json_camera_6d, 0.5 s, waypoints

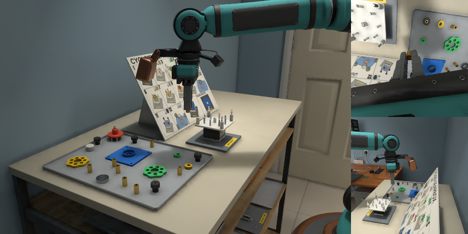R 36 -35 879, 0 95 32, -19 32 -93, 10. Base. Camera 399, 0 -95 -32
{"arm": {"position": [0.036, -0.035, 0.879], "rotation": [0.982, 0.056, -0.178, -0.187, 0.315, -0.930], "gripper": 0.010}, "base": [0.000, 0.000, 0.000]}

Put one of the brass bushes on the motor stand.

{"arm": {"position": [0.162, -0.053, 0.966], "rotation": [0.983, 0.053, -0.178, -0.186, 0.320, -0.929], "gripper": 0.000}, "base": [0.000, 0.000, 0.000]}
